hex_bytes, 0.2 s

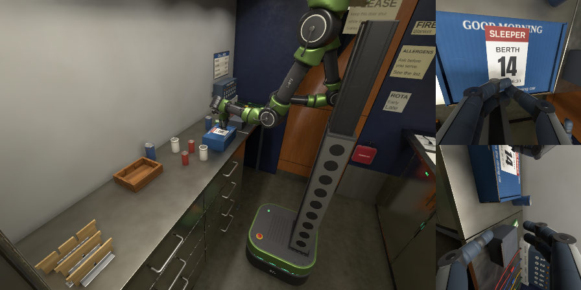R 229 559 1308, -79 50 36, -45 -87 21, 50, tips 0 -34 145, 12 33 147, -12 33 147. L 56 582 1202, 8 98 19, 48 -21 85, 0, tips 0 3 144, 12 -3 145, -12 -2 145. Base. Camera 1580, 1 51 86, 100 -2 0

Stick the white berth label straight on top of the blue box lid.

8008008008008008009A08008008008008008008008008007AA5FB655800800800D4180091E837800730815800715822800800800
